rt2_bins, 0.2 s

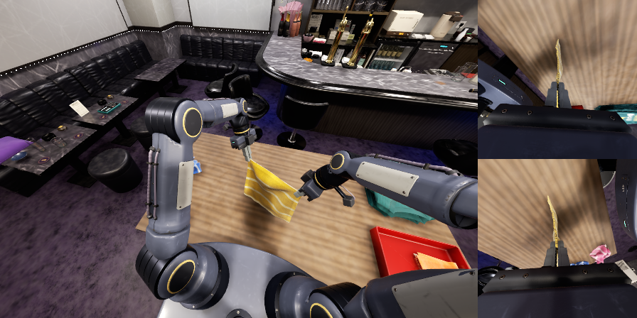R 381 -126 284, 7 32 -95, -87 49 10, 3. L 505 92 284, -27 -31 -91, 87 -49 -9, 3. Base. Camera 47 19 823, 63 16 -76, 25 -97 0

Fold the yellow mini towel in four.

0 138 122 117 129 129 128 254 138 122 116 129 129 126 244 128 128 128
